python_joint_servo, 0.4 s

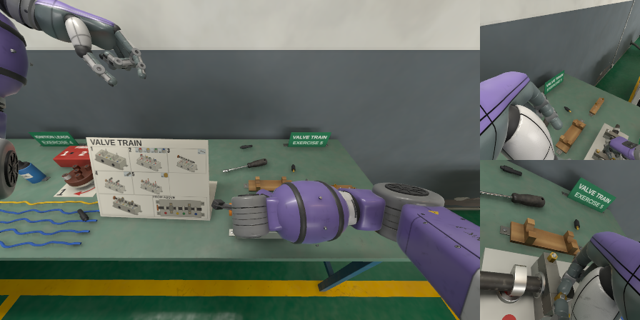R joints 72 27 -91 124 24 -115 118, 375 -63 108, 4 -2 -100, 86 -50 4, 0, tips 17 35 106, 19 56 109, 7 45 63, -11 43 55. L joints 90 41 -20 73 102 -111 13, 461 223 488, -40 -49 -77, -77 64 0, 25, tips 15 -19 125, 15 -75 125, 6 -43 74, -10 -40 66. Torso joints 514. Base. Head 0 42. Camera 116 -1 576, 74 0 -67, 0 -100 0
right.servo_j([1.263, 0.471, -1.581, 2.163, 0.427, -2.001, 2.057])
right.gripper.move(0.000)
right.move_thumb(0.017, 0.035, 0.106)
right.move_index(0.019, 0.056, 0.109)
right.move_middle(0.007, 0.045, 0.063)
right.move_ring(-0.011, 0.043, 0.055)
left.servo_j([1.575, 0.710, -0.347, 1.268, 1.785, -1.930, 0.224])
left.gripper.move(0.025)
left.move_thumb(0.015, -0.019, 0.125)
left.move_index(0.015, -0.075, 0.125)
left.move_middle(0.006, -0.043, 0.074)
left.move_ring(-0.010, -0.040, 0.066)
torso.move(0.514)
base.move(0.000, 0.000, 0.000)
head.move(-0.001, 0.739)

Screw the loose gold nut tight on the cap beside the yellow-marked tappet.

right.servo_j([1.300, 0.547, -1.626, 2.225, 0.393, -1.857, 1.914])
right.gripper.move(0.002)
right.move_thumb(0.017, 0.033, 0.106)
right.move_index(0.019, 0.058, 0.109)
right.move_ring(-0.010, 0.043, 0.056)
left.servo_j([1.574, 0.710, -0.348, 1.269, 1.785, -1.929, 0.226])
left.move_middle(0.006, -0.043, 0.075)
head.move(-0.002, 0.738)
